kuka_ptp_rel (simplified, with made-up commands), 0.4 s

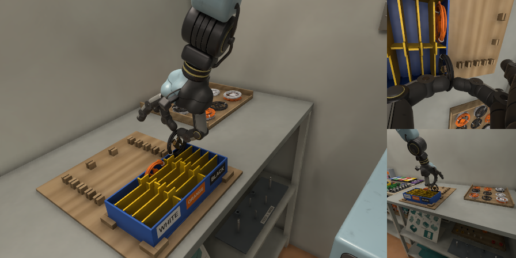R joints -39 23 -36 136 85 12 -81, 602 70 992, 39 5 -92, 91 11 39, 5, tips 0 -16 159, 30 94 176, 0 12 160, -30 94 176. Torso joints 550. Base. Camera 136 476 1339, 62 -62 -49, -73 -68 -5

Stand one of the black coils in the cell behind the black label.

PTP_REL {A1 -0.22, A2 5.17, A3 -0.35, A4 0.34, A5 19.15, A6 2.92, A7 -17.66}
GRIP(0.0)
